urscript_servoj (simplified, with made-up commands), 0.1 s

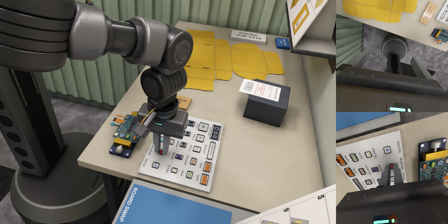R joints 91 32 -113 91 -67 1 64, 543 -271 22, 0 0 -100, -100 8 0, 11. L joints 127 23 -93 133 -74 33 -156, 362 136 308, 0 0 -100, 0 -100 0, 110. Torso joints 718. Base. Camera 637 -710 530, -14 75 -65, 98 21 4
right: servoj([1.5917, 0.5617, -1.9779, 1.5946, -1.1757, 0.0109, 1.1124])
right: rq_move(230)
left: servoj([2.2193, 0.4085, -1.6184, 2.3242, -1.2910, 0.5735, -2.7273])
left: rq_move(0)
set_torso([0.718])
set_base([0.000, 0.000, 0.0000])

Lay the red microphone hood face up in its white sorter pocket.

right: servoj([1.6056, 0.5665, -1.9713, 1.6104, -1.1890, 0.0165, 1.1223])
right: rq_move(209)
set_base([0.000, 0.000, 0.0006])
